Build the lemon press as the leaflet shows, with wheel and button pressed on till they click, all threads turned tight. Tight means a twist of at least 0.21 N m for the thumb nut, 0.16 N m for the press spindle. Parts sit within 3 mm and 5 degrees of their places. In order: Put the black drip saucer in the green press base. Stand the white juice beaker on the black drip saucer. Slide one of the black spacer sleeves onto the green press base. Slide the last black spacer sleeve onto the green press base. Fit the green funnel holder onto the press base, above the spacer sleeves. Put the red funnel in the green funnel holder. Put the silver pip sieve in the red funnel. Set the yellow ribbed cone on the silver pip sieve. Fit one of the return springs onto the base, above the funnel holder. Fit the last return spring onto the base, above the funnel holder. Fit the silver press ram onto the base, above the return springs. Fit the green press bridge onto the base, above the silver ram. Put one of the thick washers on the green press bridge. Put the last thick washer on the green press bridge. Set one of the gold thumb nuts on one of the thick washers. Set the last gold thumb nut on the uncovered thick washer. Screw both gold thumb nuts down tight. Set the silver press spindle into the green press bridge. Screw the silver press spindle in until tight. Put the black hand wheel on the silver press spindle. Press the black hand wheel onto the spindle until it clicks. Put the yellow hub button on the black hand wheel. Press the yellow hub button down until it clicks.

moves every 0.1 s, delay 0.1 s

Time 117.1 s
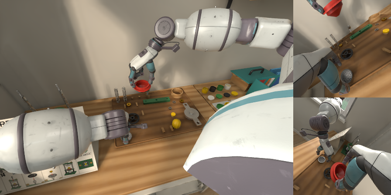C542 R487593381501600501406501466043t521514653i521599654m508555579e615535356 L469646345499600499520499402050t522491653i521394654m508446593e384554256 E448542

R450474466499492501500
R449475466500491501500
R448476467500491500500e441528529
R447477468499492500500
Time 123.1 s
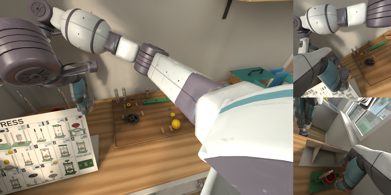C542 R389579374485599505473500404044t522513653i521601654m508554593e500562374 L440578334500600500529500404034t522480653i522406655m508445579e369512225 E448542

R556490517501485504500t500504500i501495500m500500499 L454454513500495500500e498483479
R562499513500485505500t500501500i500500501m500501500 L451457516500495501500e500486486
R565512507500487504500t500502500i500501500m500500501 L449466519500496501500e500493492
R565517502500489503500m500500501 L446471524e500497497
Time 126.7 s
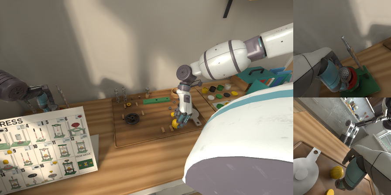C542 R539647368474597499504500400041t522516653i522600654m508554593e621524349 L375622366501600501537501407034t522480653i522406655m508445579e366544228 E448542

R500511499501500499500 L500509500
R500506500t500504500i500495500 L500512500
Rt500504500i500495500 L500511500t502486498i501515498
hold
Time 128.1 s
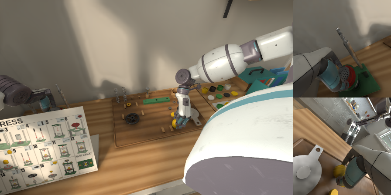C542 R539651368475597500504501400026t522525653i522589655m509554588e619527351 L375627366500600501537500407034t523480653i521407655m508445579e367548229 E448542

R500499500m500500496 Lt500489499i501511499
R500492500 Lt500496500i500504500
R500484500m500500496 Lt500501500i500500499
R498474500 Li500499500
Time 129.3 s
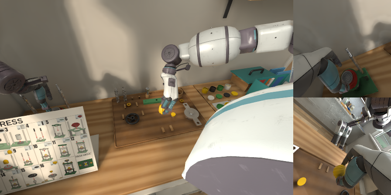C542 R514620369476597500504501400027t522525653i523589655m509556578e617530353 L379610364500600501544501410045t522487653i521397655m508446587e366537227 E448542

R438476501500499501500 L532446478499483500500m500499503e504462498
R438476501500498501500 L534448475499482500500m500500502e505462497
R439476501500498501500 L534450473499483500500e507463499
R439475501500498501500 L534452471498485500500m500500501
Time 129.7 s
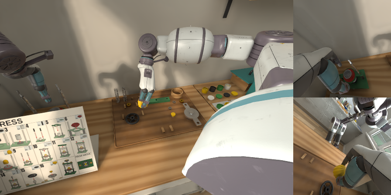C542 R488609369475597500505501400027t522525653i523589655m509556578e600550366 L392587355500600501565501424046t522488653i521397655m508446592e367521225 E448542

R439474500500497501500 L535452470498487500500e510463499
R439475500501497500500 L535454470499491500500e509466496
R440474500501497500500e432517516 L533455471499496500500e509468492
R440474499500497500500e432509513 L529460474
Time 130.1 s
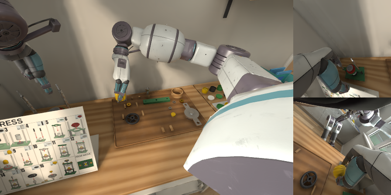C542 R461598369475597498509501400027t522525653i523589655m509556578e573564375 L407566342499600501578501437046t522488653i521397655m508446593e370506223 E448542

R439473499500497501500 L524465478
R439474499501497501500 L519474484
R440474500501497500500 L514480489
R440475500501497500500e431489499 L507489495
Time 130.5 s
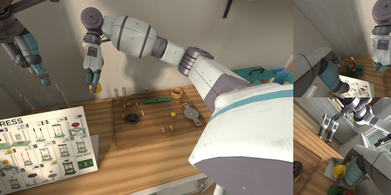C542 R435586369475597496514500401027t522525653i523589655m509556578e542567380 L418551333499600501579501438046t521488653i521397655m508446593e373497220 E448542

R439476499501496501500e434482496
R438478498501496501500e437472493 L500500500
R438481498501497501500e438472489
R441489498501498501500e441478485
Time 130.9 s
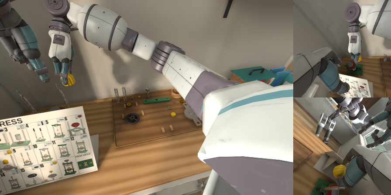C542 R409575368476597495520500402027t522525653i523589655m509556578e513560378 L420548331500600500578500438046t521488653i521397655m508446593e373495220 E448542

R446501497501498501500
R455514498501498501500
R465528498501498501500 L500500500
R475545499501498501500
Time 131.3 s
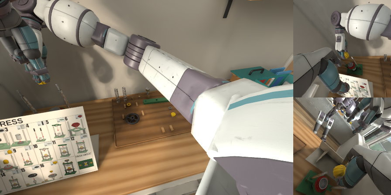C542 R385574367476597494524500403027t522525653i523589655m509556578e488554370 L420548331500600500578500438046t521488653i521397655m508446593e374495220 E448542

R483557500501498501500e489521491
R490562501e497524494
R495557501501499501500e500524496
R499549500500498501500e502522497
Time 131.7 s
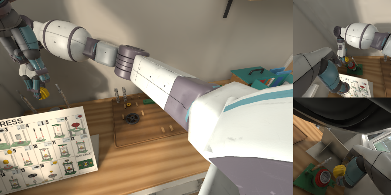C542 R376596366476597493527500404027t522525653i523589655m509556578e481561365 L420548331500600500578500438046t522488653i521397655m508446593e373495220 E448542

R500539500
R500527500
R501518500
R501509500
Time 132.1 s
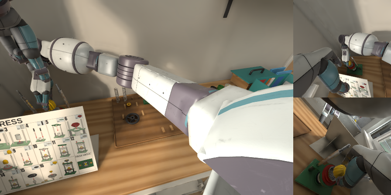C542 R376613366476597493529500404027t522525653i523589655m509556578e481569363 L420548331500600500578500438046t521488653i521397655m508446593e373495219 E448542

hold
hold
R500500500t502515497
hold
hold
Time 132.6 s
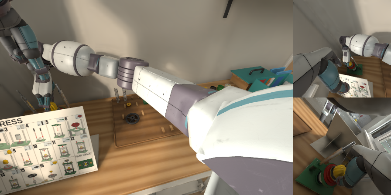C542 R376616366475597493529500404027t522525653i523589655m509556578e482570363 L420548331500600500578500438046t521488653i521397655m508446593e373495220 E448542

R500501500
R500502500501500500500
R500505500
R500508500
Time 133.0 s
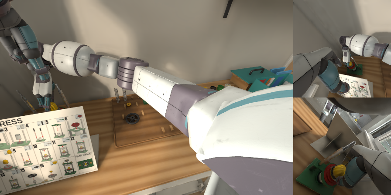C542 R376616366475597493529501404027t522525653i522589655m509556578e482570363 L420548331500600500578500438046t522488653i521397655m508446593e373495220 E448542

R500511500
R500511500
R500510500
R500508500
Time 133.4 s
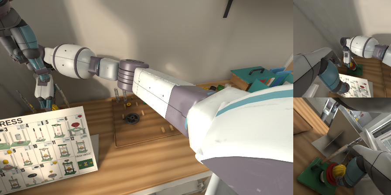C542 R376620366475597494529501404027t522525653i522589655m509556578e482572363 L420548331500600500578500438046t521488653i521397655m508446593e373495220 E448542

hold
hold
R500500500
hold
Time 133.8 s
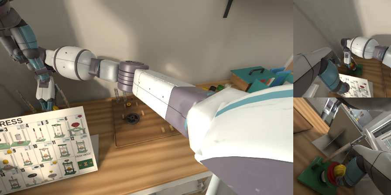C542 R376623366475597494529501404027t522525653i522589655m509556578e482573362 L420548331500600500578500438046t522488653i521397655m508446593e373495220 E448542

Rt501511498i501490498 L501501499
Rt500504500i500496500 L507505495
Rt500499500i500501500 L513509490e501499501
L519514486500499500500e501498501
R500499500t500499500 L523517482e500501502
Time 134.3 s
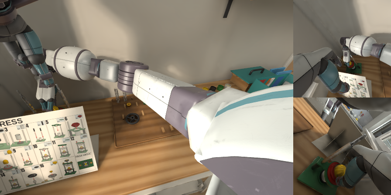C542 R376623366475597494529501404029t522524653i522591655m509556578e482573362 L423551328500600500579500438046t521488653i521397655m508446593e373495220 E448542

R500493500i500501500 L527521479e500503504
R500482500t500497500i500503500 L529521477e502501506
R500471500500501500500t500494500i500507500m500499504 L527520478e503502508
R501464500500504499500t499496500i499505500m500498508 L524518481e503502508
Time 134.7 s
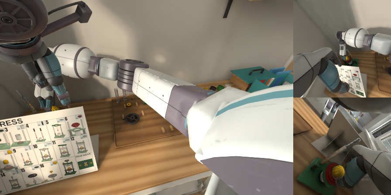C542 R376618366475597494529501404033t522522653i522593655m509556579e482572363 L435560319499600500579501439046t521488653i521397655m508446593e374496221 E448542

R502461503500511497500m500498509e508483509 L520515485
R504458506500517497500t499504500i499498500m500500510e514482512 L515511489
R508459510500520496500t499507500i500495500e520485512 L508506495
R512463511500521496500t500506500i501495500e522487513 L503502499
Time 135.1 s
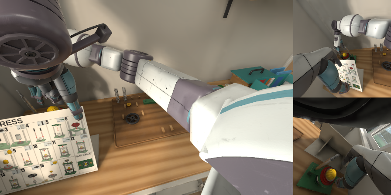C542 R377600368478598499510501401034t521521653i521596655m509554591e485565367 L443566313499600500579501439046t521488653i521397655m508446593e375496224 E448542

R514469513499522496500t501504500i501495500e526490514
R515471513499522497500t500499500i500499500
R517475513499522496500t500503499i500496499m500500499
R519477513499521496500t500501500i500498500m500500501
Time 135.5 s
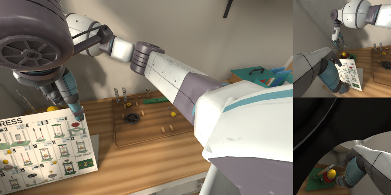C542 R384586374485599505477501403028t521525653i522591655m509554592e496559372 L443565313500600500579500439046t521488653i521397655m508446593e375496225 E448542

R521482513498521497500t501500500i500499500m500500501
R521484512498522497500t500505500i500495500m500500499
R522486512497522497500t500501500i500499500m499500500e533492510
R522488512497521497500t500502500i500498500m499500500
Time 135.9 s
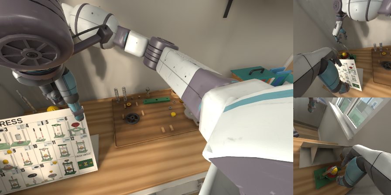C542 R393578379492600506447501415022t522528653i522587654m509554592e509557377 L443565313500600500579500439046t521488653i521397655m508446593e375496225 E448542

R523490512497521497500t500499500i500501500m500500501
R523492511497521497500
R523493511497522498500
R523495511496522498500
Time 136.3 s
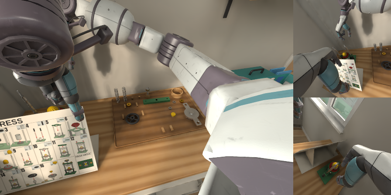C542 R403574384499600504422501437023t522528653i522588654m508554593e523555380 L443566313500600500579500439046t521488653i521397655m508446593e375496225 E448542

R524497511496521498500
R524498511496521498500
R523499511496522499500e536495501
R523501511496522499500e536493500
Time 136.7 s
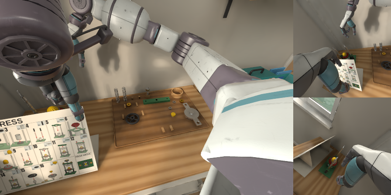C542 R414573389502600498406501466023t522528653i522588654m508554593e538554382 L443566313500600500579500439046t521488653i521397655m508446593e375496225 E448542

R524502511496521499500e536496498
R524504511496521500500
R524506511496521500500
R524508511496522500500
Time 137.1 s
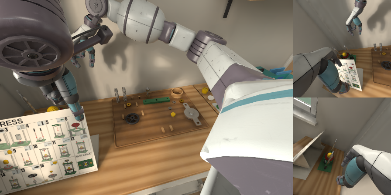C542 R424574393501600491400500498023t522528653i522588654m508554593e553553381 L443566313500600500579500439046t521488653i521397655m508446593e375496225 E448542

R523508511496522501500
R522509511496521501500
R522512511496521501500
R522513511497522501500
